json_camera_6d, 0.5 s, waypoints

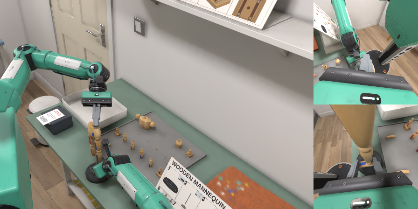R -245 259 1213, -53 20 83, 74 -38 56, 42. L -228 71 1087, 2 95 -31, -100 -1 -7, 0. Base. Camera 1795, 5 -80 -60
{"right": {"position": [-0.245, 0.259, 1.213], "rotation": [-0.426, -0.903, -0.055, 0.736, -0.381, 0.560], "gripper": 0.042}, "left": {"position": [-0.228, 0.071, 1.087], "rotation": [0.072, -0.314, -0.947, -0.997, -0.008, -0.073], "gripper": 0.000}, "base": [0.000, 0.000, 0.000]}

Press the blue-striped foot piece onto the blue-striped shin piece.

{"right": {"position": [-0.245, 0.256, 1.211], "rotation": [-0.419, -0.907, -0.051, 0.735, -0.371, 0.567], "gripper": 0.032}, "left": {"position": [-0.229, 0.071, 1.087], "rotation": [0.072, -0.312, -0.947, -0.997, -0.006, -0.074], "gripper": 0.000}, "base": [0.000, 0.000, 0.000]}
